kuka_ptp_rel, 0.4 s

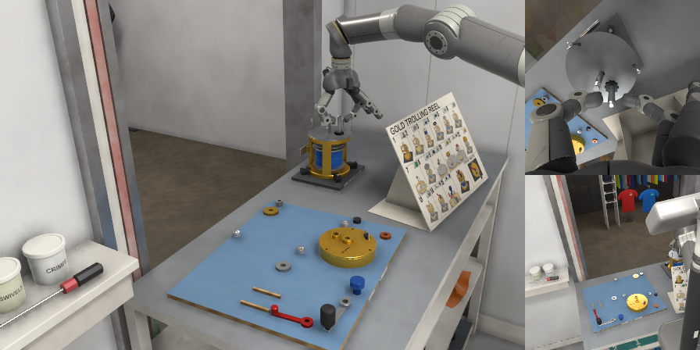R joints 14 68 -23 36 -6 93 71, 774 -270 993, 0 0 -100, -60 -80 0, 29, tips 0 -27 158, 30 123 158, 0 25 160, -30 124 157. Torso joints 819. Base. Camera 105 1147 1522, 52 -75 -41, -83 -55 -4

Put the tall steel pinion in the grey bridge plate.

PTP_REL {A1 -7.96, A2 -12.39, A3 -0.91, A4 21.48, A5 3.02, A6 -11.48, A7 6.72}
GRIP(29.1)
